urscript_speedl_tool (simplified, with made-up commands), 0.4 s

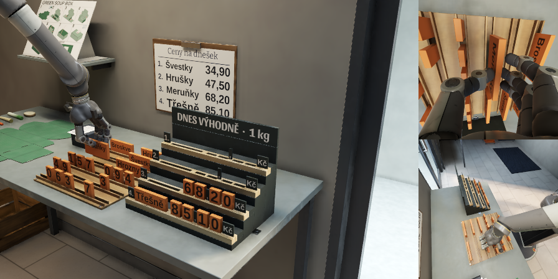R -444 559 1494, 10 98 15, 57 -18 80, 8, tips 0 0 170, 30 39 178, 0 31 179, -30 37 178. Camera 1517, 0 34 94, 100 0 0

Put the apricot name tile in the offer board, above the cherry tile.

speedl(in_tool([-0.183, -0.020, -0.098, -0.01, -0.02, -0.01]), a=5)
rq_move(255)
set_thumb([0.000, 0.000, 0.000])
set_index([0.000, 0.000, 0.000])
set_middle([0.000, 0.000, 0.000])
set_ring([0.000, 0.000, 0.000])
